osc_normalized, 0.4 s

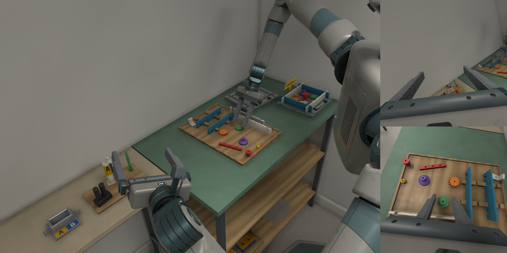R 447 -444 51, 30 40 -87, 80 -60 0, 50. L 651 225 413, 57 -82 -7, -79 -53 -30, 128. Base. Camera 375 741 901, 21 -78 -59, -98 -20 -9

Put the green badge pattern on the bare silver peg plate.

[0.000, -0.001, -0.039, 0.002, 0.003, 0.014, 0.22, 0.000, 0.000, 0.000, 0.000, 0.000, 0.000, -1.00, 0.000, 0.000, 0.000]
